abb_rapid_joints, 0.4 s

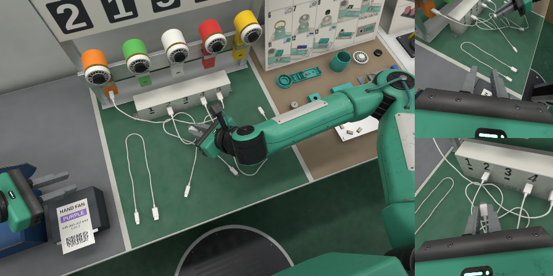R joints 79 34 -93 127 -149 67 72, 541 -4 78, 64 41 -65, 53 -85 0, 15. L joints 104 90 -100 121 -53 56 -49, 472 324 180, 25 -72 -65, -94 -34 1, 27. Torso joints 538. Base. Camera 253 84 766, 34 -15 -93, -34 -94 3
T_ROB_R: MoveAbsJ [79.4,34.5,-93.1,127.0,-148.6,66.7,71.6], vmax, fine, tool0;
T_ROB_R: g_MoveTo 14.8;
T_ROB_L: MoveAbsJ [103.9,89.8,-100.5,121.4,-52.8,55.8,-48.7], vmax, fine, tool0;
T_ROB_L: g_MoveTo 26.8;
Set_torso [537.9];
Set_base [0.0,0.0,0.0];

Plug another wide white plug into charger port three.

T_ROB_R: MoveAbsJ [78.0,27.6,-91.7,122.2,-152.0,82.4,83.7], vmax, fine, tool0;
T_ROB_R: g_MoveTo 0.0;
